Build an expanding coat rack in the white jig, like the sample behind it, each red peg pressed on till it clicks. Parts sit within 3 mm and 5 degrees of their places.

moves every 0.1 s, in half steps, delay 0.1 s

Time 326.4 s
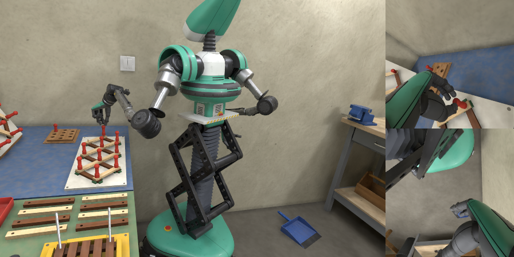C520 R579645597579528446482595524096t515488623i521606624m504606625r487607622l472604602e607575573 L390614558500600500587500451008t515465625i524443626m506441626r490460566l479461560e459583478

Lt500495500i500506500m500506500
Lt500495500m500505500
Lm500502499
L500506500t500494498i499504498m500503498r500500499l500499499
L500510500t500490496i498506497m500505497r500499498l500499498
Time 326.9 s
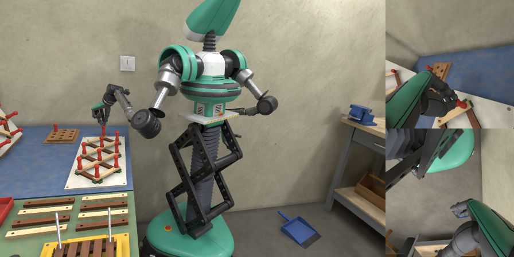C520 R579645597579528446482595524096t515488623i521606624m504606625r487607622l472604602e607575573 L390614558500600500587500450000t515459625i524449626m506448625r490460566l479461560e460583478

L500514500t501483493i497509496m499509496r500500497l501500497
L500514500t501493498i499504499m500504499r500500497l501499497
L502518499t501494498i499505499r500500497
L502522499r500500497l500500498
L499526498r500499498l500500498
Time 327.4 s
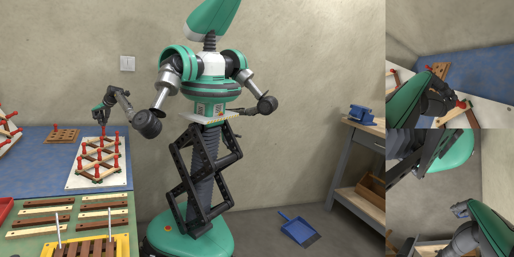C520 R579645597579528446482595524096t515488623i521606624m504606625r487607622l472604602e607575573 L390616558499600500587501450000t515458624i524450626m506451624r490460562l479460556e460584478

L499528498l500500499
hold
hold
L502512499
L497500499m500501500l500500501
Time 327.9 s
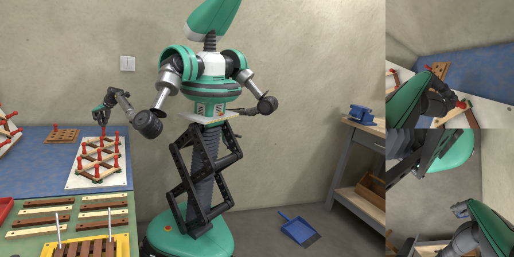C520 R579645597579528446482595524096t515488623i521606624m504606625r487607622l472604602e607575573 L390617558499600500587501450000t515458624i524451625m506451624r490459561l479460555e460584478

L481488502t500498499i500499500m500496501r500500502l500500502
L460478504t500508500i502490501m500488501r500500504l500501502
L427482510t500514500i500487500m500484501r500501505l501502503
L402496513t500514501i500484501m500485501r500501503l501501503
L385502515502500499500i499487499r500500502l500500502
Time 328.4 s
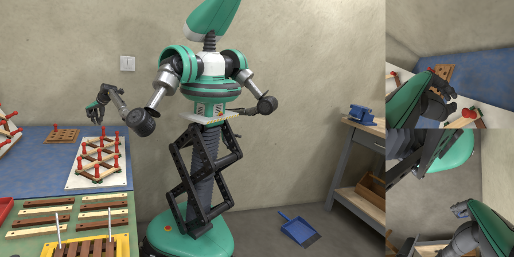C520 R579645597579528446482595524096t515488623i521606624m504606625r487607622l472604602e607575573 L376615560500600499587499450017t515470624i524440626m507436625r490460565l479462558e449582483

L381504515t500504500i500493500
L381504515
L383504516l500500501
L383504516
L382506517501500502500
